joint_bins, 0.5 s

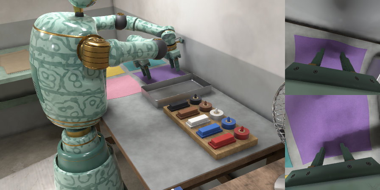R joints 90 -11 -98 81 96 -101 127, 450 130 24, 26 -1 -97, -1 -100 1, 49. L joints 97 20 -101 70 -121 82 -152, 631 128 29, 17 -1 -99, -1 -100 1, 51. Torso joints 255. Base. Camera -169 -1291 689, 34 83 -45, 91 -41 -8

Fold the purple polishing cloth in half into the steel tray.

126 127 127 126 125 130 127 114 126 127 128 126 128 126 128 117 128 128 128 128
